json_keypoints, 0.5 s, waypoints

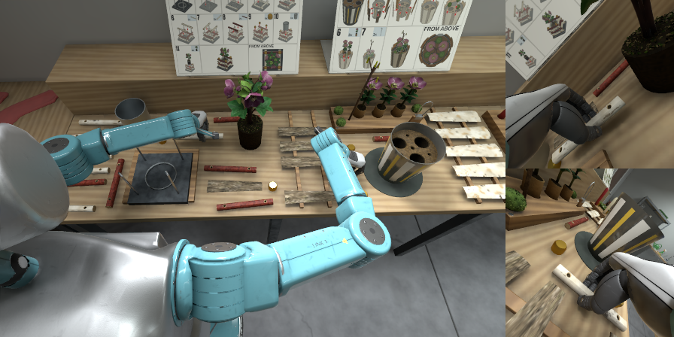R 440 -613 15, 0 -4 -100, 1 -100 4, 16, tips 15 29 124, 21 60 126, 4 61 125. L 579 -129 56, 4 -1 -100, -100 2 -4, 16, tips 15 -30 125, 21 -61 126, 4 -62 125. Base. Camera 2 -293 787, 51 -1 -86, -2 -100 -1
{"right": {"points": [439.7, -608.3, 135.4, 440.0, -594.9, 14.8, 440.2, -630.9, 16.1], "thumb": [14.8, 29.2, 124.1], "index": [20.7, 59.7, 125.9], "middle": [4.0, 60.7, 125.4]}, "left": {"points": [573.6, -127.8, 176.2, 561.0, -128.3, 55.5, 596.8, -129.2, 57.1], "thumb": [15.0, -30.5, 124.5], "index": [20.7, -60.8, 125.7], "middle": [4.0, -61.6, 125.3]}, "base": [0.0, 0.0, 0.000]}

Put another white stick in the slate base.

{"right": {"points": [439.6, -608.2, 134.7, 439.9, -602.3, 14.3, 440.0, -623.4, 15.2], "thumb": [16.1, 39.7, 121.4], "index": [20.3, 52.0, 123.6], "middle": [4.1, 57.9, 124.4]}, "left": {"points": [522.5, -56.6, 317.5, 517.1, -55.6, 197.2, 537.9, -55.7, 198.1], "thumb": [16.2, -43.1, 121.0], "index": [20.3, -52.1, 122.8], "middle": [4.2, -58.7, 123.8]}, "base": [-0.1, -0.2, 0.000]}
